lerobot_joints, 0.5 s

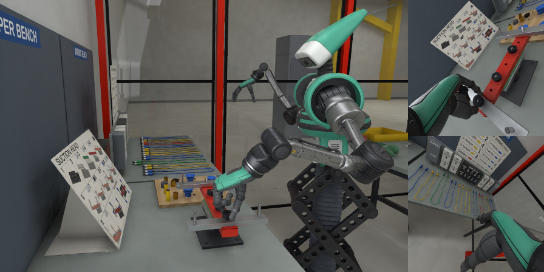R joints 18 55 38 114 63 -111 0, 376 -481 304, 0 0 -100, 100 0 0, 96, tips 15 -12 123, 21 106 124, 4 106 125, -13 107 122, -28 104 102. L joints -21 54 52 87 78 -77 -37, 348 629 115, 2 0 -100, -99 12 -2, 3, tips 2 -35 124, 27 -62 126, 7 -44 70, -10 -42 61, -22 -40 56. Torso joints 311. Base. Camera 279 1348 463, 18 -96 -20, -98 -18 1
{"right_j1.pos": 17.6, "right_j2.pos": 55.2, "right_j3.pos": 38.3, "right_j4.pos": 113.8, "right_j5.pos": 63.5, "right_j6.pos": -111.0, "right_j7.pos": 0.1, "right_grip.pos": 100, "right_thumb_x.pos": 15.0, "right_thumb_y.pos": -12.1, "right_thumb_z.pos": 123.1, "right_index_x.pos": 21.1, "right_index_y.pos": 105.7, "right_index_z.pos": 124.2, "right_middle_x.pos": 4.0, "right_middle_y.pos": 106.3, "right_middle_z.pos": 125.3, "right_ring_x.pos": -12.5, "right_ring_y.pos": 106.7, "right_ring_z.pos": 121.6, "right_little_x.pos": -28.1, "right_little_y.pos": 104.4, "right_little_z.pos": 102.2, "left_j1.pos": -21.1, "left_j2.pos": 54.5, "left_j3.pos": 51.9, "left_j4.pos": 87.5, "left_j5.pos": 78.4, "left_j6.pos": -76.7, "left_j7.pos": -37.1, "left_grip.pos": 3, "left_thumb_x.pos": 2.1, "left_thumb_y.pos": -34.9, "left_thumb_z.pos": 124.0, "left_index_x.pos": 27.2, "left_index_y.pos": -61.7, "left_index_z.pos": 126.2, "left_middle_x.pos": 6.6, "left_middle_y.pos": -44.4, "left_middle_z.pos": 69.7, "left_ring_x.pos": -9.7, "left_ring_y.pos": -42.0, "left_ring_z.pos": 61.5, "left_little_x.pos": -21.6, "left_little_y.pos": -40.3, "left_little_z.pos": 56.1, "t1.pos": 310.7, "forward.pos": 0.0, "left.pos": 0.0, "turn_left.pos": 0.0}

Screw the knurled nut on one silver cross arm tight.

{"right_j1.pos": 17.6, "right_j2.pos": 55.2, "right_j3.pos": 38.3, "right_j4.pos": 113.8, "right_j5.pos": 63.5, "right_j6.pos": -111.0, "right_j7.pos": 0.1, "right_grip.pos": 100, "right_thumb_x.pos": 14.9, "right_thumb_y.pos": -12.0, "right_thumb_z.pos": 123.1, "right_index_x.pos": 21.1, "right_index_y.pos": 105.6, "right_index_z.pos": 124.3, "right_middle_x.pos": 3.9, "right_middle_y.pos": 106.3, "right_middle_z.pos": 125.3, "right_ring_x.pos": -12.6, "right_ring_y.pos": 106.7, "right_ring_z.pos": 121.6, "right_little_x.pos": -28.2, "right_little_y.pos": 104.3, "right_little_z.pos": 102.2, "left_j1.pos": -21.1, "left_j2.pos": 54.5, "left_j3.pos": 51.9, "left_j4.pos": 87.5, "left_j5.pos": 78.4, "left_j6.pos": -76.7, "left_j7.pos": -37.2, "left_grip.pos": 13, "left_thumb_x.pos": 4.0, "left_thumb_y.pos": -27.0, "left_thumb_z.pos": 124.0, "left_index_x.pos": 25.1, "left_index_y.pos": -68.1, "left_index_z.pos": 125.5, "left_middle_x.pos": 6.6, "left_middle_y.pos": -44.4, "left_middle_z.pos": 69.8, "left_ring_x.pos": -9.7, "left_ring_y.pos": -42.0, "left_ring_z.pos": 61.6, "left_little_x.pos": -20.8, "left_little_y.pos": -40.4, "left_little_z.pos": 55.4, "t1.pos": 310.7, "forward.pos": -0.2, "left.pos": 0.1, "turn_left.pos": 0.0}
